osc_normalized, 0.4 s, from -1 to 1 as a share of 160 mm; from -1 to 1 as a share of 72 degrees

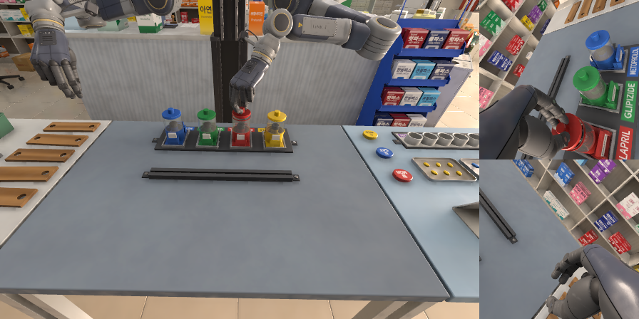R 414 -387 202, 0 0 -100, 94 33 0, 26, tips 14 27 124, 24 67 125, 6 67 125, -10 40 66, -21 39 60. L 357 49 132, 0 0 -100, -70 72 0, 9, tips 15 -35 124, 23 -58 126, 6 -59 125, -10 -43 56, -22 -42 51. Base. Camera 982 36 445, -77 1 -64, 0 100 2

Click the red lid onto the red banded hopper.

[0.000, 0.000, 0.000, 0.000, 0.000, 0.000, 0.46, 0.000, 0.000, 0.000, 0.000, 0.000, 0.000, 0.000, 0.000, 0.000, 0.000, 0.000, 0.000, 0.000, 0.000, 0.000, 0.002, -0.002, -0.055, 0.000, 0.000, 0.000, 1.00, 0.000, 0.000, 0.000, 0.000, 0.000, 0.000, 0.000, 0.000, 0.000, 0.000, 0.000, 0.000, 0.000, 0.000, 0.000, 0.000, 0.000, 0.000]
